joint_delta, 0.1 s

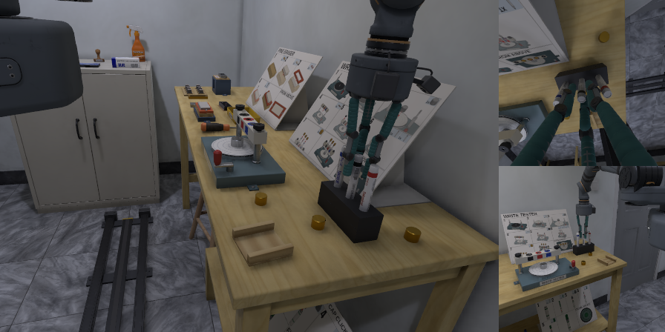R joints -21 71 65 65 -15 59 123, 516 -301 118, 0 1 -100, -15 -99 -1, 24. Torso joints 888. Base. Camera -30 -422 348, 76 50 -42, 58 -82 6

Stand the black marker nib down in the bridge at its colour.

R499501500500500500505487 B500500500
